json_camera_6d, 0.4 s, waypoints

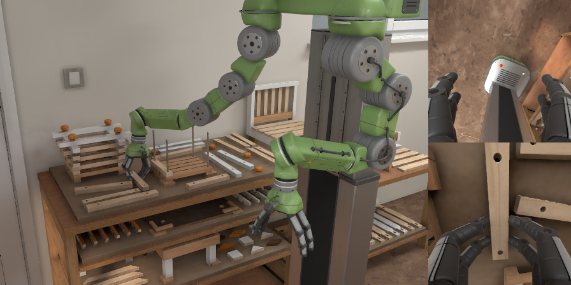R -330 142 1806, -12 96 26, -85 3 -52, 23, tips 18 -20 146, 18 19 146, -18 19 146, -18 -20 147. L 181 257 1150, -1 95 33, -77 -21 60, 126, tips 18 74 147, 18 -74 147, -18 -74 147, -18 74 147. Base. Camera 770, 1 -95 -33
{"right": {"position": [-0.330, 0.142, 1.806], "rotation": [0.508, 0.284, -0.814, -0.853, 0.031, -0.521], "gripper": 0.023, "thumb": [0.018, -0.020, 0.146], "index": [0.018, 0.019, 0.146], "middle": [-0.018, 0.019, 0.146], "ring": [-0.018, -0.020, 0.147]}, "left": {"position": [0.181, 0.257, 1.150], "rotation": [-0.636, 0.249, -0.730, -0.771, -0.212, 0.600], "gripper": 0.126, "thumb": [0.018, 0.074, 0.147], "index": [0.018, -0.074, 0.147], "middle": [-0.018, -0.074, 0.147], "ring": [-0.018, 0.074, 0.147]}, "base": [0.000, 0.000, 0.000]}

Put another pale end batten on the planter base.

{"right": {"position": [-0.326, 0.073, 1.778], "rotation": [0.507, 0.284, -0.814, -0.853, 0.032, -0.521], "gripper": 0.009, "thumb": [0.018, -0.011, 0.144], "index": [0.018, 0.007, 0.142], "middle": [-0.018, 0.008, 0.142], "ring": [-0.018, -0.007, 0.142]}, "left": {"position": [0.181, 0.257, 1.150], "rotation": [-0.636, 0.249, -0.730, -0.771, -0.213, 0.600], "gripper": 0.126, "thumb": [0.018, 0.074, 0.147], "index": [0.018, -0.074, 0.147], "middle": [-0.018, -0.074, 0.147], "ring": [-0.018, 0.074, 0.147]}, "base": [0.000, 0.000, 0.000]}
